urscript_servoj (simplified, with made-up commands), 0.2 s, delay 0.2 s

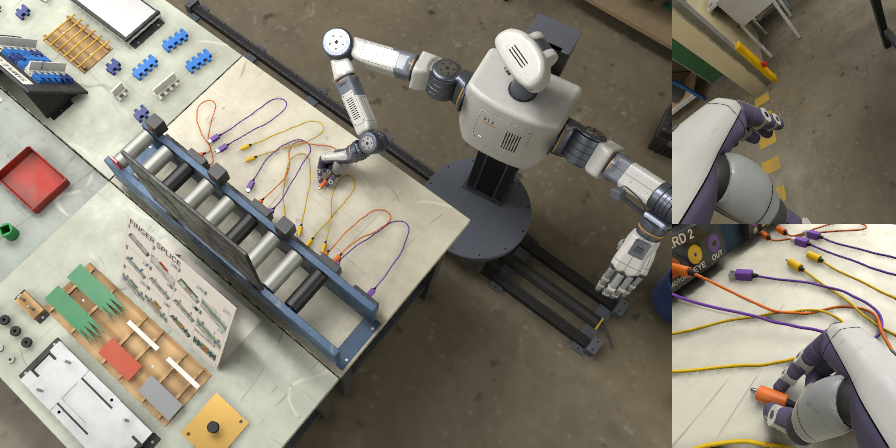R joints 98 85 -120 137 -154 92 -16, 444 -429 15, 60 0 -80, -1 -100 0, 3, tips 16 33 124, 16 58 126, 6 45 64, -10 42 57, -21 41 52. L joints 129 66 -72 92 91 -110 26, 450 399 417, 0 0 -100, -100 0 0, 96, tips 15 12 123, 21 -106 124, 4 -106 125, -13 -107 122, -28 -104 102. Torso joints 575. Base. Camera 1171 133 1880, -31 -22 -93, -52 85 -3
right: servoj([1.7144, 1.4764, -2.1000, 2.3884, -2.6828, 1.6016, -0.2868])
right: rq_move(246)
right: set_thumb([0.016, 0.033, 0.124])
right: set_index([0.016, 0.058, 0.126])
right: set_middle([0.006, 0.045, 0.064])
right: set_ring([-0.010, 0.042, 0.057])
right: set_little([-0.021, 0.041, 0.052])
left: servoj([2.2439, 1.1518, -1.2526, 1.5995, 1.5927, -1.9145, 0.4546])
left: rq_move(0)
left: set_thumb([0.015, 0.012, 0.123])
left: set_index([0.021, -0.106, 0.124])
left: set_middle([0.004, -0.106, 0.125])
left: set_ring([-0.013, -0.107, 0.122])
left: set_little([-0.028, -0.104, 0.102])
set_torso([0.575])
set_base([0.000, 0.000, 0.0000])

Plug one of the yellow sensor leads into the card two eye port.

right: rq_move(231)
right: set_thumb([0.016, 0.028, 0.124])
right: set_index([0.015, 0.063, 0.126])
right: set_ring([-0.010, 0.042, 0.058])
set_base([0.000, 0.000, 0.0001])
